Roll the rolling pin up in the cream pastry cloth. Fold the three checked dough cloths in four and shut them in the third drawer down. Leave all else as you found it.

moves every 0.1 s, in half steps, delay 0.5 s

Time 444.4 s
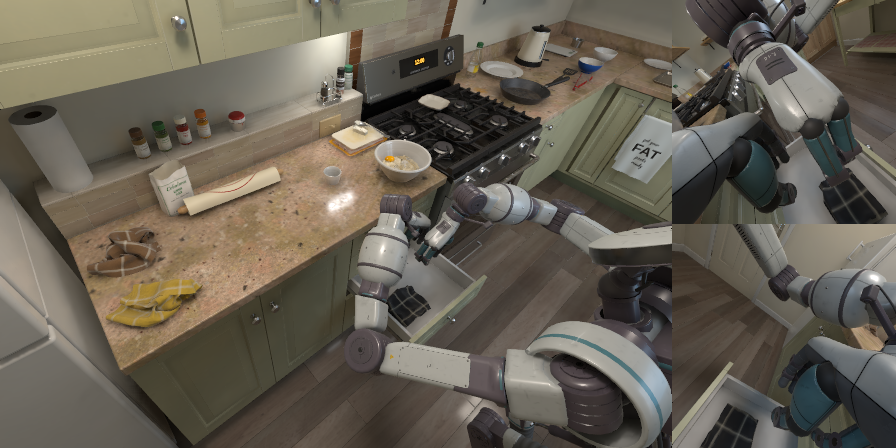C545 R592738455494600507419499441033t521531653i530584655m506585654e720717490 L580738470500600501419500441034t521469653i530415654m506415654e532728359

R500460500e499462494 L501460502e504460500
R500462500e499464494 L500460500e506460499
R500458500e499462494 L498456501e506458499
R500454500e499460494 L498456501e504456500
R500454500e499460494 L500456500e504456500
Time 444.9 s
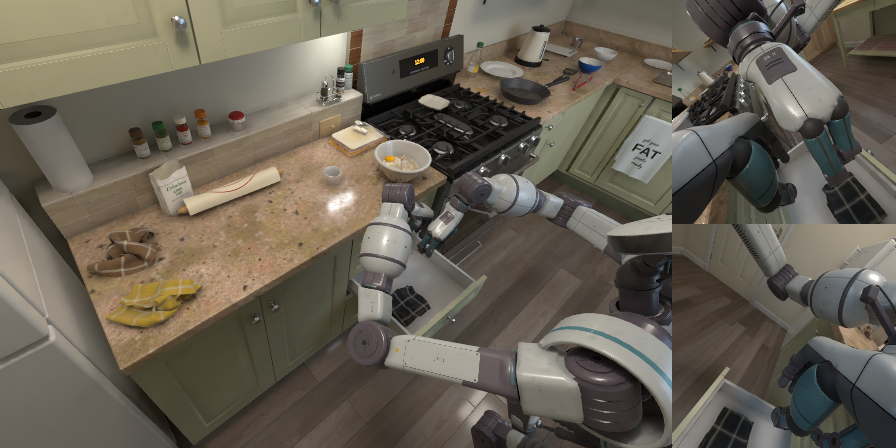C545 R592726455494600507419499441033t521531653i530584655m506585654e720706489 L580727470500600501419500441034t521469653i530415654m506415654e534717359

R500456500e499460494 L500458500e506458499
R500454500e499458494 L500454500e506456499
R501454502502500499500e499456494 L500452500e506454499
R500456500e499456494 L500454500e505454497
R500458500e501458493 L500458500e507456496
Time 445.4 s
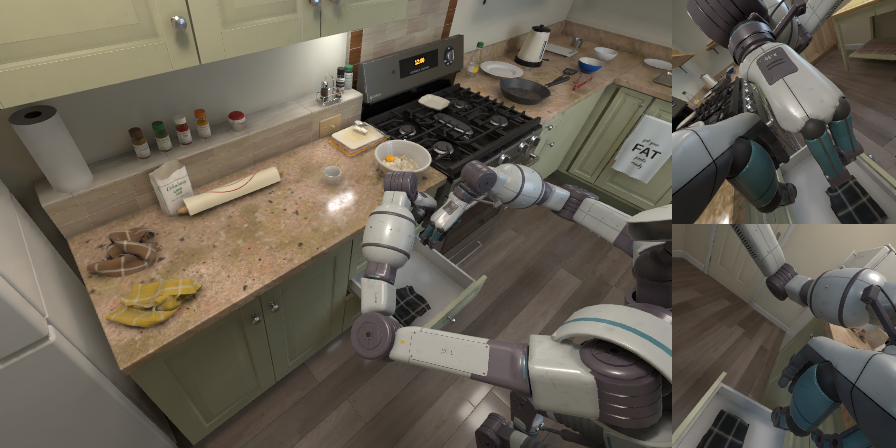C545 R592715455494600507419499441033t521531653i530584655m506585654e720697487 L580716471500600501419500441034t521469653i530415654m506415654e535706359

R500456500e500458491 L500456500e508454498
R500456500e501458490 L500454500e508452498
R500456500e501458490 L502458499e510454497
R500464500e502460487 L502464499e510456494
R500470500e506462485 L500470500e514458492
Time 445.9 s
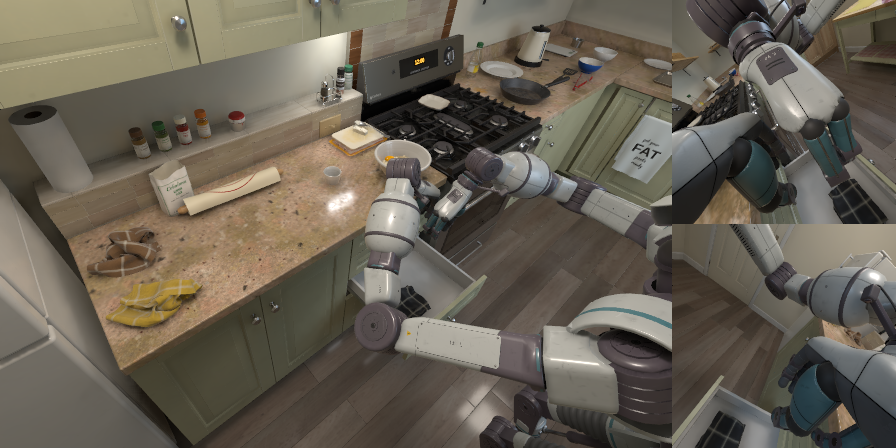C545 R592704455494600507419500441033t521531653i530584655m506585654e720686485 L579704471500600501419500441034t521469653i530415654m506415654e537694359

R500478500e506470485 L500476500e512464493
R500486500e503484489 L500488500e510480494
R502496499497500499500e500498491 L500498500499500498500e508494498
Re498504497 L500500500e504502500
R498496501
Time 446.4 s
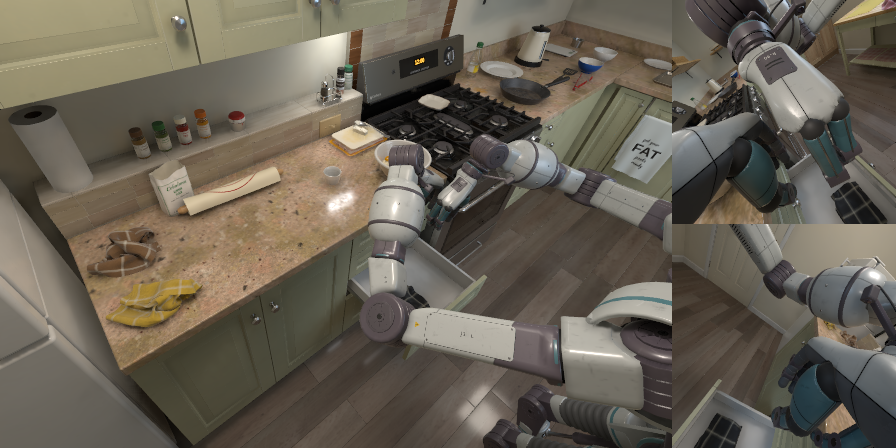C545 R592693455494600507419500441033t521531653i530584655m506585654e720675482 L580694471500600501419500441034t521469653i530415654m506415654e539683358

L500498500
hold
hold
hold
B501502500
